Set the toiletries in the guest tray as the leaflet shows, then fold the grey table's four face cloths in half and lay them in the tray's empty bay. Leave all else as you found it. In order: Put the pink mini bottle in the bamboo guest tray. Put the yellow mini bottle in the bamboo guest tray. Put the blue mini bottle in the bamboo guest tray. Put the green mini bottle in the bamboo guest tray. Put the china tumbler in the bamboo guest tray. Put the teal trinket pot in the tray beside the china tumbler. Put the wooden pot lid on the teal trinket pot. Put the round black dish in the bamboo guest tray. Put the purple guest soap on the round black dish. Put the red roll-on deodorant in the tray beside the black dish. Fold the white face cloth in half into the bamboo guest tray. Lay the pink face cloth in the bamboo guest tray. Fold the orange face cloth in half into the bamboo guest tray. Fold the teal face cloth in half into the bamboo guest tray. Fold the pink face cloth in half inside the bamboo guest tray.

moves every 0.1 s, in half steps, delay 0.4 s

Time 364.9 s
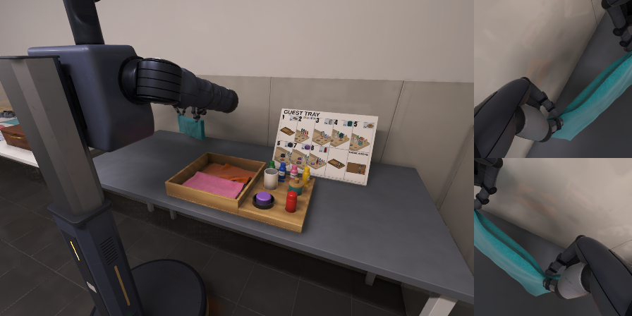C526 R443585551496600504558499581000t514535625i518552626m507545563r490543556l478542550e487544470 L413585584504600496414502449000t517462624i516446625m506455563r490457556l478458551e323539531

hold
hold
hold
R507500493 L505500493
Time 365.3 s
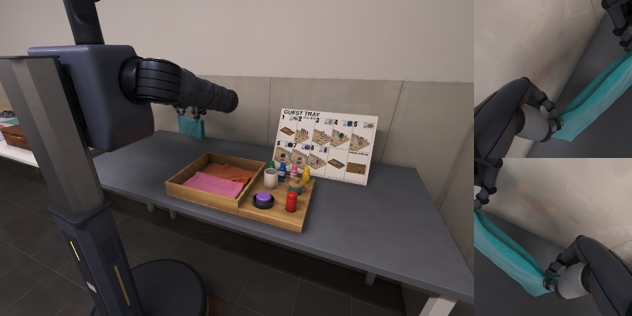C526 R443585551496600504558499581000t514535625i518552626m507545563r490543556l478542550e487544470 L413585584504600496414502450000t517462624i516446625m506455563r490457556l478458551e323539531

R517500485500498500500 L513500482500498500500
R531500475500494500500 L526500470500494500500
R541502467500492500500 L536500458500492500500
R552502459500492500500 L544502447500492500500
R560502452500490502500 L549502442500490500500
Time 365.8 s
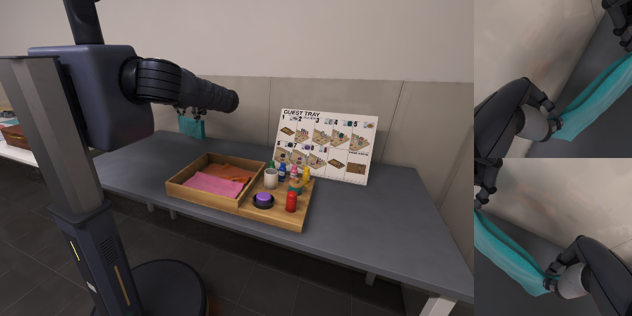C526 R446585549496600504557499582000t514535625i518552626m507545563r490543556l478542550e489544468 L415585582504600496414502448000t517462623i516445625m506455563r490457556l478458551e323539531

R562502450500490502500e566498439 L550502440500490500500
R562504450500490500500e562496436 L552502438498490500500
R562502450500490500500e559494433 L552502438498490500500
R562502450500490500500 L552502438500490500500
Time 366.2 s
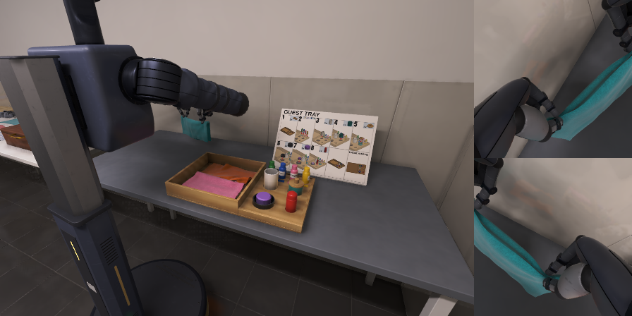C526 R455585541496600504552499585000t515534625i518552626m507545563r490543556l478542550e500546459 L423585572505600496418502443000t517462623i516445625m506455563r490457556l478458551e326540532

R562502450500490500500 L552502438500490500500
R562504450500490500500 L552504438500490500500
R562504452500490502500 L552504438500490500500e548512503
R562506452500490502500 L552506440500490500500e553512501
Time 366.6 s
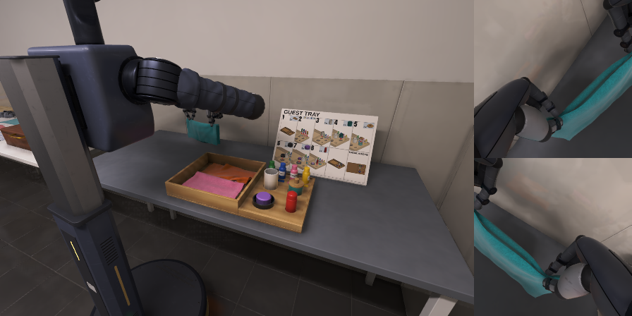C526 R469586531495600504546498589000t515534625i518552626m507545563r490543556l478542550e513545445 L434586559505600496422502437000t517462623i516445625m506455563r490457556l478458551e333543533

R557506455500490500500 L549506446500492500500e553514499
R554508459500492500500 L546508447500492500500e551514497
R552508463500492500500 L543510451500492500500
R552510463500492500500 L543510451500492500500
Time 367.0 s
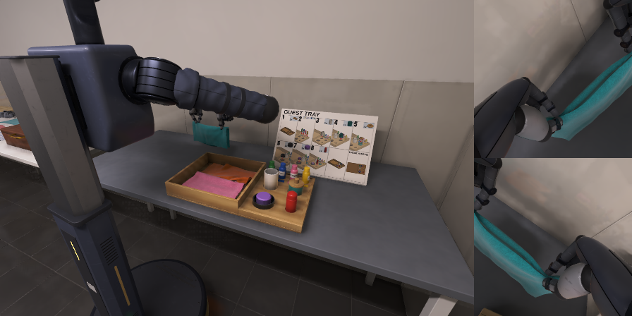C526 R484587519494600504539498592000t515534625i518552626m507545563r490543556l478542550e522543429 L446587545506600496428502431000t516462623i516445625m506455563r490457556l478458551e343546533

R552512463500492500500 L545510451500492500500
R552512463502492500500e513480439 L545512451502492498500
R552512461502492500500 L545512451502494498500
R552510461500492500500 L545510451500494500500
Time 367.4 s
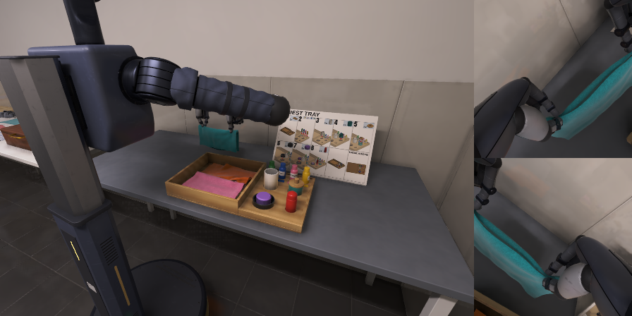C526 R493589512494600504534498594000t515534625i518552626m507545563r490543556l478542550e526541415 L455589536506600497431502427000t516462623i516445625m506455563r490457556l478458551e355549532

R552510463500492500500 L545510451500492500500
R551512465500492498500 L545512453502492500500e559508478
R549512466500494498500 L543512455502492500500e555504477
R542510469502494500500 L538508460500494498500
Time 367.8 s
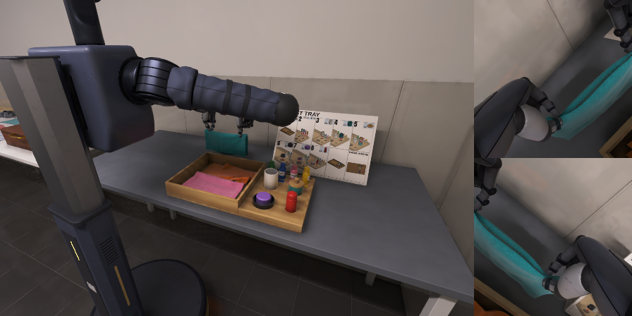C526 R504591504494600504528497596000t516534625i518552626m507545563r490543556l478542550e528537402 L465591525507600497435503424000t516462623i516445625m506455563r490457556l478458551e367553529

R531506475 L528508470500496500500
R519504483500496500500 L518504481
R509502494 L508500491500498498500
hold
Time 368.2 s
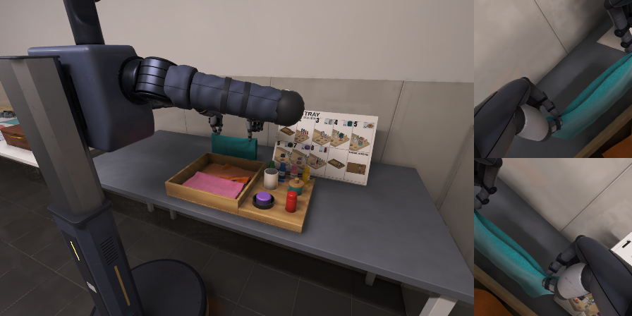C526 R516594496494600505523496597000t516534625i518552626m507545563r490543556l478542550e529534393 L475594515507600498440503420000t516462623i516445625m506455563r490457556l478458551e379555524

L500500500500500500500
L500500500
hold
hold
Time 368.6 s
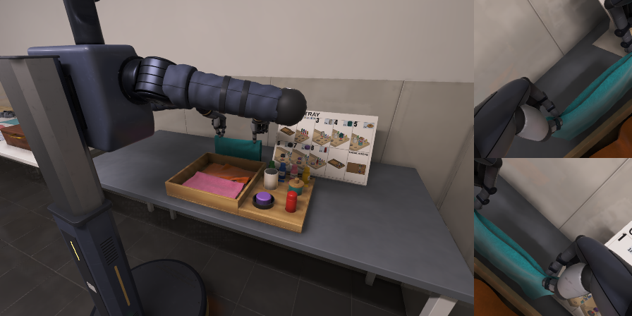C526 R518594495494600505521496598000t516534625i518552626m507545563r490543556l478542550e529533390 L477594513508600499441504419000t516462623i516445625m506455563r490457556l478458551e382555522

hold
hold
hold
hold
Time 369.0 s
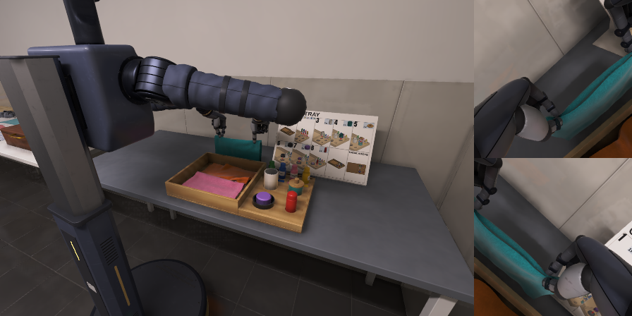C526 R518594495494600505521496598000t516534625i518552626m507545563r490543556l478542550e529533390 L477594513507600499441503420000t516462623i516445625m506455563r490457556l478458551e382555522

hold
hold
hold
hold
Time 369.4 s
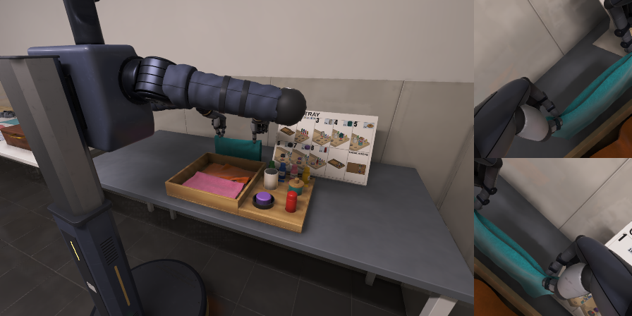C526 R517594495494600505521496598000t516534625i518552626m507545563r490543556l478542550e529533390 L477594513507600499441503420000t516462623i516445625m506455563r490457556l478458551e382555522

hold
hold
hold
hold
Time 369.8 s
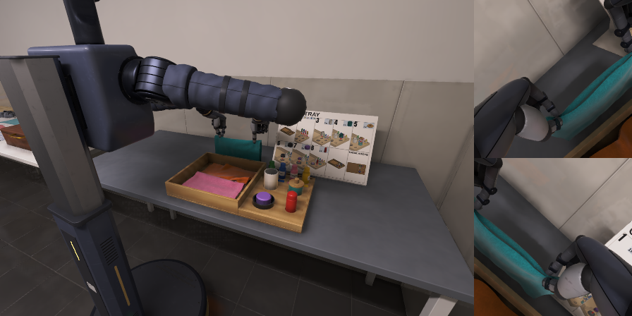C526 R517594495494600505521496598000t516534625i518552626m507545563r490543556l478542550e529533390 L477594513507600499441503420000t516462623i516445625m506455563r490457556l478458551e382555522

hold
hold
hold
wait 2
R498508498 L498508498
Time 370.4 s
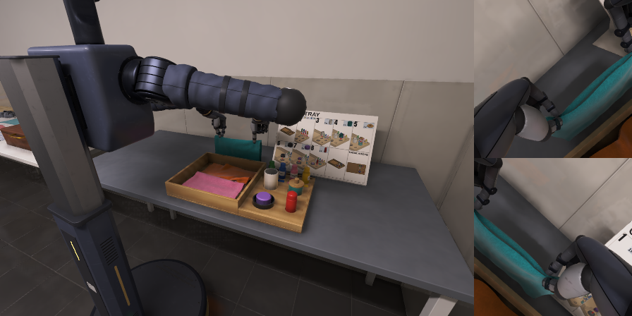C526 R517594495494600505521496598000t516534625i518552626m507545563r490543556l478542550e529533390 L477594513507600499441503420000t516462623i516445625m506455563r490457556l478458551e382555522

R497520493 L497520493
R494532489502500498500 L494532489502500498500
R492536486 L492536486
R491536482502500498500 L491536482502500498500
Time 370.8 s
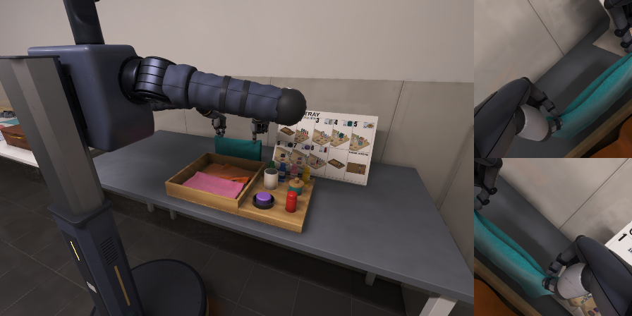C526 R517595495494600505521496598000t516534625i518552626m507545563r490543556l478542550e529533390 L477595513507600499441503420000t516462623i516445625m506455563r490457556l478458551e382556522

R492534478502500498500 L490534478
R488530475 L489532474502500500500e495514493
R487528471502500498500 L487528473502500498500
R485526471 L487524471502500498500
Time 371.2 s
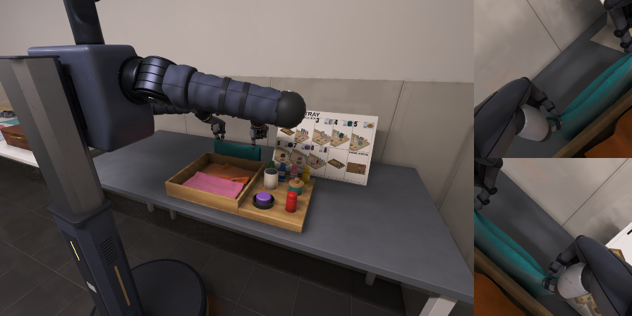C526 R516602492495600506521495598000t516534625i518552626m507545563r490543556l478542550e528535388 L475602511508600500441505420000t516462623i516445625m506455563r490457556l478458551e380560520

R485524471502500500500 L485524471502500500500
R487520471504500501500 L485522471502500500500
R487520471 L487520469502500498500
R485518471502500498500 L487518469504500499500
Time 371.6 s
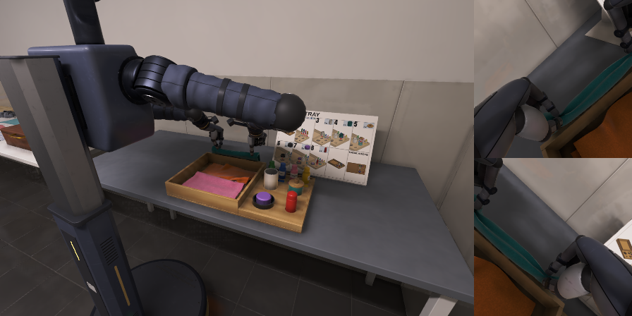C526 R514608486496600508522493597000t516534625i518552626m507545563r490543556l478542550e527535384 L473608505509600502441507420000t516462623i516445625m506455563r490457556l478458551e379563518

R485518471502500498500 L485518469
R487516471502500498500 L487516471502500498500e499510494
R489516472502500498500 L487516473
R489514474 L488514475502500498500
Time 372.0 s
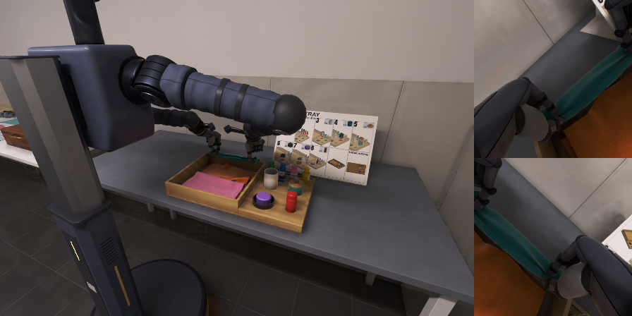C526 R511612480496599510522491597000t516535625i518552626m507545563r490543556l478542550e526535380 L470612499510599504441509420000t516462623i516445625m506455563r490457556l478458551e379567515

R488512477502498498500 L488512475
R490512478 L490510476502500498500
R488512475502500498500 L488510475
R488510475 L488512477502500500500
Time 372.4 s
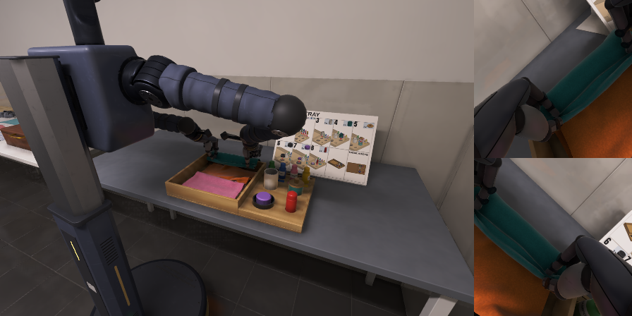C526 R508616474497599512522489597000t516535625i518552626m507545563r490543556l478542550e525534376 L467616493511599505441511420000t516462623i516445625m506455563r490457556l478458551e378570513

R488508475502500500500 L490510478502500498500
R490508478502500498500 L490508478504500499500
R491508480502500498500 L489508480
R491506482 L491506482e503502494
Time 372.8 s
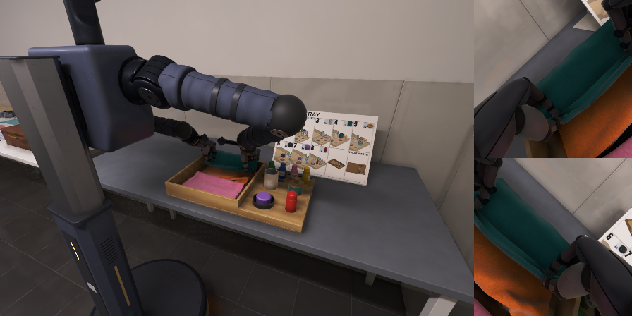C526 R506618469498599513521487597000t516535625i518552626m507545563r490543556l478542550e524534373 L465618487511599507441512420000t516462623i516445625m506455563r490457556l478458551e378572511

R491504482502500500500 L491504482502500498500
R491504482504500499500 L493504482
R491504482 L493504482502500498500
R493502484 L493502482
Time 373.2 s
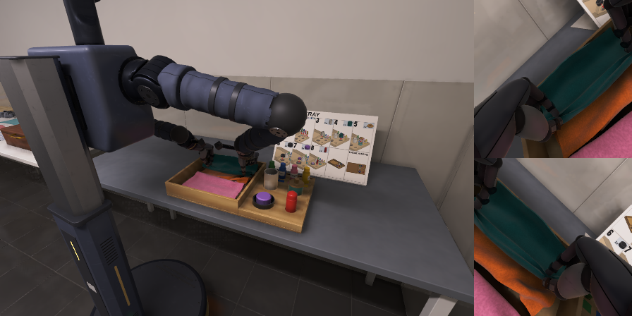C526 R504620465499599515521486597000t516535625i518552626m507545563r490543556l478542550e523532371 L463620483512599509441514420000t516462623i516445625m506455563r490457556l478458551e378574509

R494502487502500498500 L492502486502500500500
R496502491 L495502493502500500500
hold
hold
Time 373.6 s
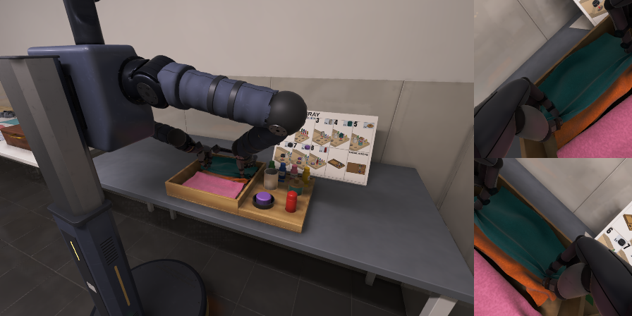C526 R502620461500599517521484596000t516535625i518552626m507545563r490543556l478542550e523531369 L462620480513599510441516421000t516461623i516445625m506455563r490457556l478458551e378576507

hold
R499500496498500502500 L497500495498500500500
R496500491496500501500 L496498491496500501500
R494498489493500503500 L494498489493500503500
R494498489493500505500 L496498489493500505500
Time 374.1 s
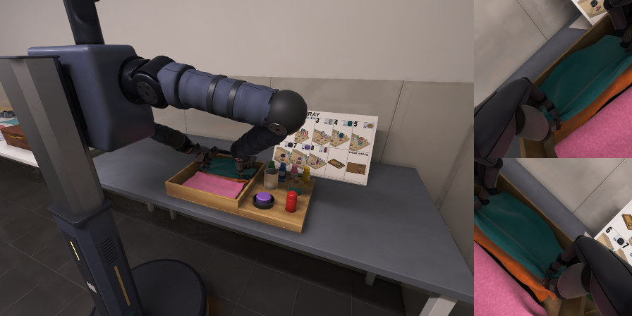C526 R502621460500598518521483596000t516535625i518552626m507545563r490543556l478542550e523531368 L461621479513599511441517421000t516461623i516445625m506455563r490457556l478458551e379576507

R497498493491500504500 L495498493491500504500
R499498496489500504500 L497498495489500504500
R498498498491498502500 L498500498491500502500
R498500500
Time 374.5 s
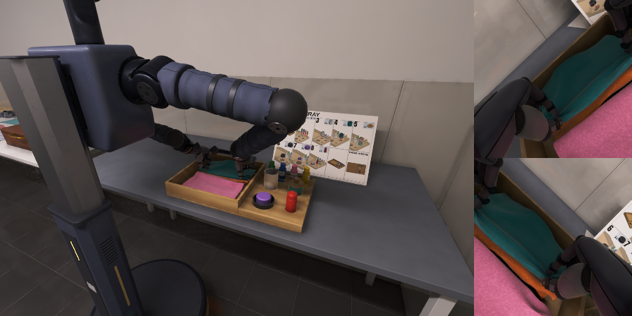C526 R501621458499599514522487597000t516535625i518552626m507545563r490543556l478542550e523529368 L460620477512599508441513420000t516461623i516445625m506455563r490457556l478458551e378577506

hold
hold
R500498500493502503500t501520493i502481492 L500498500493500503500t501486495
R500494500486502508500t500512496i500489496m500500502r500499502l500499501 L500498500486500508500t500493497i501507497m500500502r500501502l500501501e501494508
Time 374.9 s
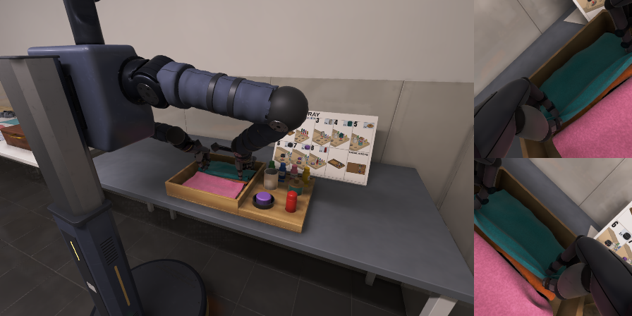C526 R501620457496600508521493597000t516535625i518552626m507545563r490543556l478542550e523529368 L460620476509600502441507420000t516462623i516445625m506455563r490457556l478458551e377577506

R498494500482500509500t499498499i498507500m500499506r500499504l501498505 L498496500482500509500t499507500i499493500m500501503r500501504l501502505
R499496496480498509500t500488499i498520500m500497509r500497507l501497506 L498496498480500509500t499516501i499484501m500501509r500503507l501503506
R497498493480500509500t500487499i498524500m500499508r500498508l501499507 L497498493480500509500t499518501i499482501m500501508r500502508l501501507
R496498491480500509500t500488500i499518499m500499504 L496498491482500509500
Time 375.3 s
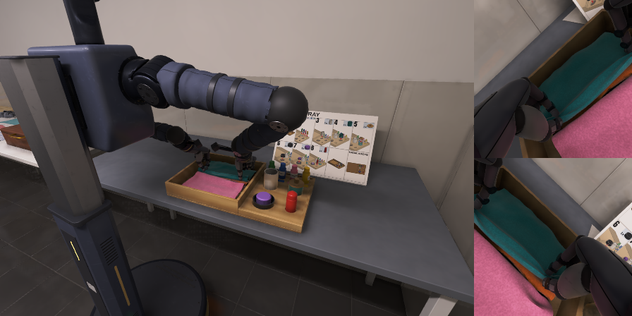C526 R500620457495600505522497597000t516534625i517552626m507545563r490543556l478542550e523529369 L459620475508600498441503420000t516462623i516445625m506455563r490457556l478458551e377576507

R494498491484500507500t500495500i500506499m500500502r500500502 L496498491484500507500t500505500i500495500m500501503r500500502
R496496491487500506500i500499499m500501502r500500501l500500502 L496496491487500506500m500500502r500500501l500500501
R494496489491500504500i500498500r500500501 L494498489489500504500r500500501
R494496489493500503500 L494498489493500503500
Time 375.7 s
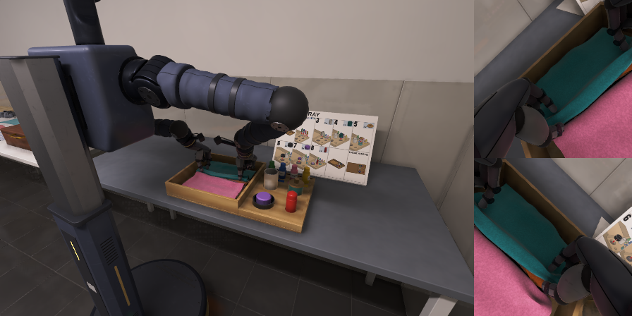C526 R500620455488599491522512597019t515524624i515571626m507543572r490540564l479539557e524529370 L459620474501599485441488420018t515477624i515430625m506456571r490460564l479461558e377576508

R494498489 L494498489
R496498489i500499500 L496496489
R496498489 L496498489
R496498491 L496498491
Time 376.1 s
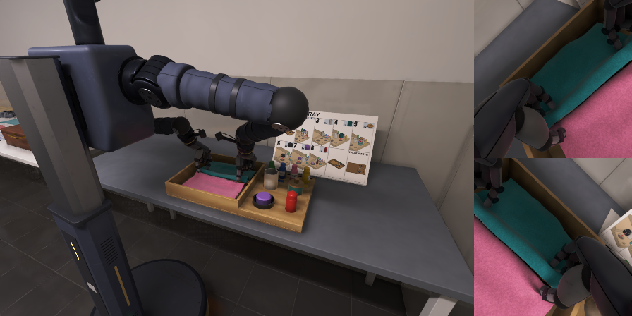C526 R498619453484597482521521596023t515521624i515573625m507543574r490540566l479539560e524529371 L458619471497597476442478422022t515479624i515427625m506456574r490460566l479461559e376577507

L497500495
hold
hold
hold
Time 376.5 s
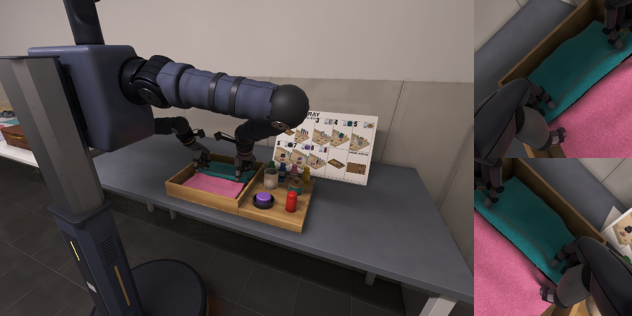C526 R498618451484597481521522595023t515521624i515573625m507544574r490540566l479539560e524528369 L457619469497597475442478422022t515479624i515427625m506456574r490460566l479461559e376578506

R500490500502500500500t500494500i500506500 L500490500t500506500i499494500
R500480500t500486500i500514500 L498478500502500498500t500514500i499486500e509488508
R502468500502500498500t500479500i500521500 L498466502504500499500t500521500i500480500
R502458500505500497500 L498458502504500499500i500484500
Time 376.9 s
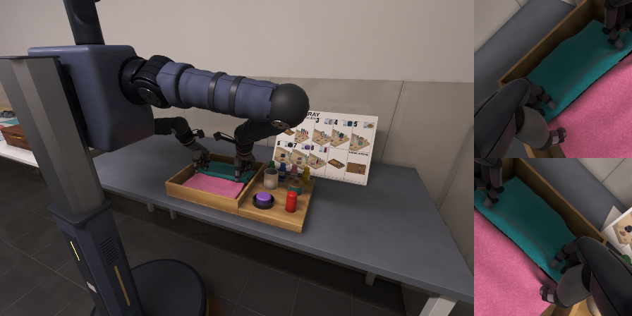C526 R497619450484597481521522595023t515521624i515573625m507544574r490540566l479539560e524528369 L456619469497597475442478422022t515479624i515427625m506456574r490460566l479461559e376578506

R502452500506500499500 L497452504505500497500
R504448501506500499500 L495446505505500497500
R506442503507500497500 L492440509507500497500
R506438503507500497500 L490438510507500497500
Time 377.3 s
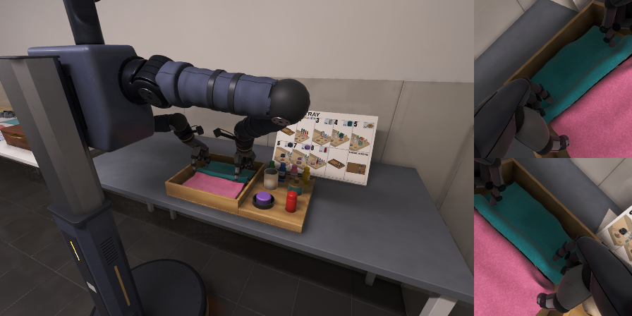C526 R498612450485597484521519596051t515502624i515592625m507544574r490540566l479539560e523524367 L456612469498597477442480421050t515497624i515408626m506456574r490460566l479461559e378575508

R504438501506500499500 L490440510507500495500e513474519
R504446501506500499500 L490446508507500497500e516464525
R504460501506500499500 L493458507504500499500e514464523
R504474503e492492486 L497472504502500498500e511472516
